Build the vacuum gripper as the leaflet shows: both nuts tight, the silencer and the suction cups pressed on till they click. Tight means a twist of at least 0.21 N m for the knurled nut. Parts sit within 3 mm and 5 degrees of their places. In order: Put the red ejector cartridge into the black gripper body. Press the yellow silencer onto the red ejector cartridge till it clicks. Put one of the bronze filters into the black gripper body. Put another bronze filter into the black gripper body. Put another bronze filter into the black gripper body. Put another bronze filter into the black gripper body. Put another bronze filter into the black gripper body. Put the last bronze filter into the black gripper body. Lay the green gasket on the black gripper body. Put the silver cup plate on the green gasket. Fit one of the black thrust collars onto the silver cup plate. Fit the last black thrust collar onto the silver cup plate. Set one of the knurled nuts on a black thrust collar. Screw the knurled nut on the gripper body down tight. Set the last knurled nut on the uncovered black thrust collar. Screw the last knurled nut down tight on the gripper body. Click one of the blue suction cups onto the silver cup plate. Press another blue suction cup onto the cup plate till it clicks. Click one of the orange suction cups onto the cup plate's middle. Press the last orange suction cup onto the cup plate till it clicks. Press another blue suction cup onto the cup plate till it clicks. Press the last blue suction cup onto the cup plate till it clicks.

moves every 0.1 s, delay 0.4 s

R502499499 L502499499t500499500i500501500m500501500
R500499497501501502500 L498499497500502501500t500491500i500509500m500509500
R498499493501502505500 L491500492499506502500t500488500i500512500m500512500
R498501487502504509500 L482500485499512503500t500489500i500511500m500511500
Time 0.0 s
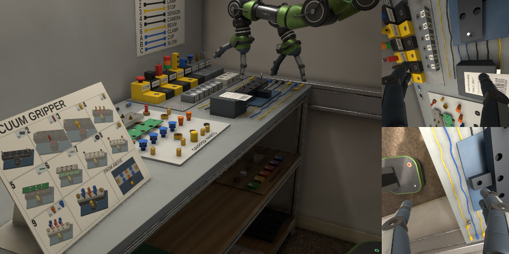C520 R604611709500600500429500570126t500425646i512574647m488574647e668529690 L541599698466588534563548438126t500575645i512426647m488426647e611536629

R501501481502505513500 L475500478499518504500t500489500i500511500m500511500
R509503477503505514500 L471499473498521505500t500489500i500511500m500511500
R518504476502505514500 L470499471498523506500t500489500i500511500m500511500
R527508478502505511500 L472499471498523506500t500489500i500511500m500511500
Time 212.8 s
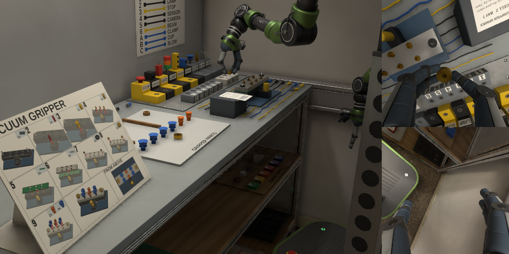C520 R676678718485587547495451587126t500425646i512574647m488574647e710550666 L544608719499600500416499446019t500518645i512483647m488481647e597557650

L550499547500490499500
L549500546500489500500
L545503543501489500500
L540507538501490500500
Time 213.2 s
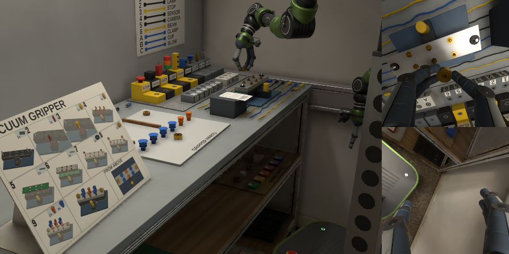C520 R676678718485587547495451587126t500425646i512574647m488574647e710550666 L561608736499600500421500439019t500518645i512483647m488481647e598552662

L531513528501493499500
L521516518
L511513509
L505507503
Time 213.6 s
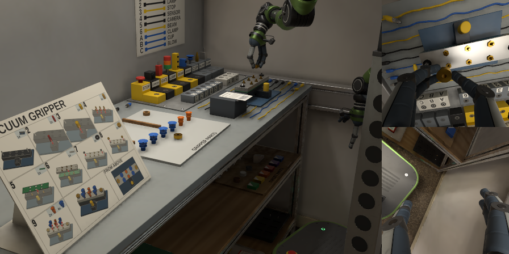C520 R676678718485587547495451587126t500425646i512574647m488574647e710550666 L577609752499600500429499430019t500518645i512483647m488481647e601544678

hold
L501500499500500500500
L500499498
hold
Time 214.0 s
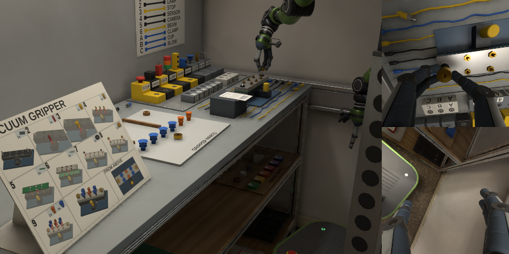C520 R677678718485587547495451587126t500425646i512574647m488574647e710550666 L584614758500600500432500426019t500518645i512483647m488481647e603536688

hold
hold
hold
hold
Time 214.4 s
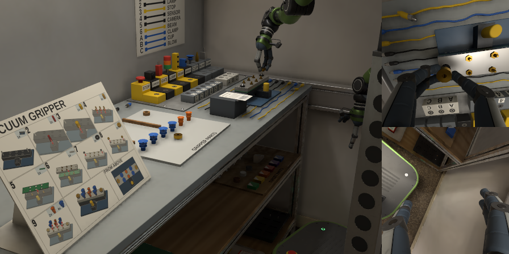C520 R677678718485587547495451587126t500425646i512574647m488574647e710550666 L584614759500600500432500426019t500518645i512483647m488481647e604535689

L499500497
hold
hold
hold
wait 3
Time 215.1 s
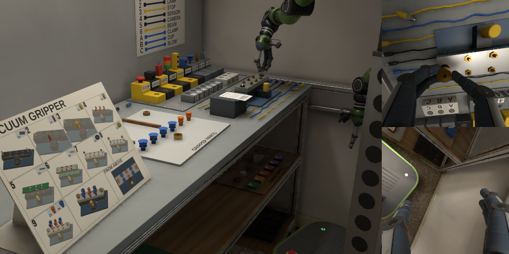C520 R676678718485587547495451587126t500425646i512574647m488574647e710550666 L584615758500600500432500426019t500518645i512483647m488481647e603535688

hold
L500499499
L499500499
L499502500
L499504499
L500506499
L500506499
L500505499
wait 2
